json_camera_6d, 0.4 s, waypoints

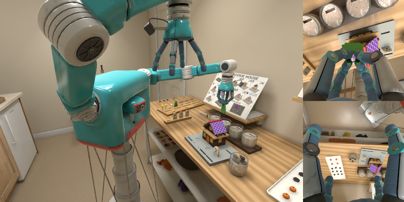R 78 -99 466, 5 94 33, 35 -33 88, 126, tips 0 -73 123, 72 0 123, 0 72 123, -72 0 123. L 437 8 943, 4 95 32, 72 19 -66, 10, tips 0 11 123, 11 0 123, 0 -12 122, -12 0 123. Base. Camera 598, -5 -94 -33
{"right": {"position": [0.078, -0.099, 0.466], "rotation": [-0.934, -0.077, 0.349, 0.354, -0.328, 0.876], "gripper": 0.126, "thumb": [0.000, -0.073, 0.123], "index": [0.072, 0.000, 0.123], "middle": [0.000, 0.072, 0.123], "ring": [-0.072, 0.000, 0.123]}, "left": {"position": [0.437, 0.008, 0.943], "rotation": [0.688, -0.264, 0.677, 0.725, 0.193, -0.661], "gripper": 0.010, "thumb": [0.000, 0.011, 0.123], "index": [0.011, 0.000, 0.123], "middle": [0.000, -0.012, 0.122], "ring": [-0.012, 0.000, 0.123]}, "base": [0.000, 0.000, 0.000]}

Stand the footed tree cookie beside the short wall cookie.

{"right": {"position": [0.078, -0.099, 0.467], "rotation": [-0.934, -0.077, 0.349, 0.354, -0.328, 0.876], "gripper": 0.126, "thumb": [0.000, -0.073, 0.123], "index": [0.072, 0.000, 0.123], "middle": [0.000, 0.072, 0.123], "ring": [-0.072, 0.000, 0.123]}, "left": {"position": [0.421, 0.065, 0.822], "rotation": [0.515, -0.297, 0.804, 0.856, 0.127, -0.501], "gripper": 0.000, "thumb": [0.000, 0.006, 0.121], "index": [0.006, 0.001, 0.120], "middle": [-0.001, -0.007, 0.120], "ring": [-0.005, 0.001, 0.120]}, "base": [0.000, 0.000, 0.000]}
